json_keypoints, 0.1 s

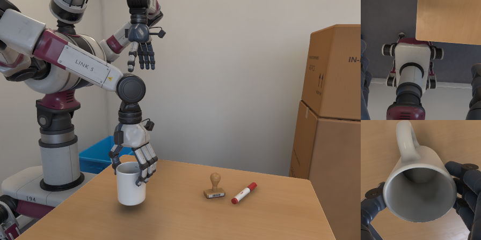R 570 -351 102, 0 -1 -100, 98 -18 0, 73, tips 0 -47 145, 23 37 146, 0 44 147, -23 38 146. L 459 -39 369, 0 0 -100, 0 -100 0, 126, tips 0 76 145, 23 -74 147, 0 -74 147, -23 -74 147. Camera 860 -934 428, -25 93 -26, 96 27 2
{"right": {"points": [569.4, -349.9, 222.5, 523.9, -342.8, 102.3, 615.4, -359.1, 102.6], "thumb": [0.0, -47.0, 145.1], "index": [23.0, 37.2, 146.5], "middle": [0.0, 43.7, 146.6], "ring": [-23.0, 37.6, 146.4]}, "left": {"points": [458.9, -38.8, 488.9, 459.2, -111.8, 368.9, 458.9, 34.3, 368.9], "thumb": [0.0, 75.7, 144.9], "index": [23.0, -74.1, 146.5], "middle": [0.0, -74.1, 146.5], "ring": [-23.0, -74.1, 146.5]}}

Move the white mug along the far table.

{"right": {"points": [569.5, -306.5, 221.5, 531.0, -300.4, 101.4, 608.3, -314.1, 101.5], "thumb": [0.0, -30.3, 143.5], "index": [23.0, 28.4, 145.5], "middle": [0.0, 31.4, 145.6], "ring": [-23.0, 28.9, 145.5]}, "left": {"points": [458.8, -38.5, 488.9, 459.1, -111.7, 368.9, 458.8, 34.4, 368.8]}}
